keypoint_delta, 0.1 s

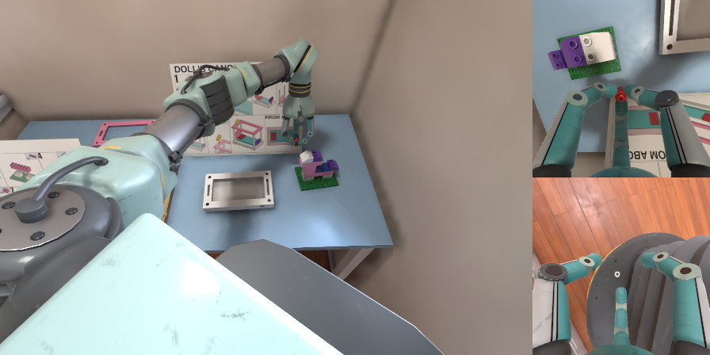R 131 1033 -304, -40 83 -38, -68 1 73, 60, tips 0 -38 147, 33 19 147, -33 19 147. L 93 557 550, 3 98 -22, -88 -8 -47, 12, tips 0 14 146, 13 -7 146, -12 -7 147. Base. Head 34 54. Camera 1459, 0 81 59, 100 0 0

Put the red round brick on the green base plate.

R500500500503500496497500503t500500500i500500500m500500500 L495551508525498496497497494t500496499i495502498m504502497 B500500500
